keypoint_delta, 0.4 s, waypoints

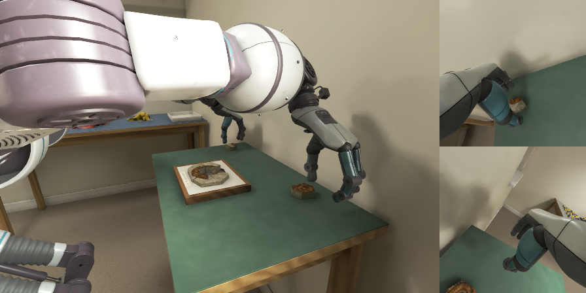R 232 223 424, 0 100 0, 33 0 -94, 67, tips 21 14 153, 30 101 154, 6 102 154. L 57 274 1008, 0 100 -1, -80 -1 -60, 78, tips 21 -9 153, 30 -107 155, 5 -108 155. Base. Camera 333, -1 30 95, 100 3 0

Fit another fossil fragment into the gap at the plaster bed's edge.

R500500500t500500500m500500500 L498523500510500508489500493t500494500i500508500m500508500 B500500500
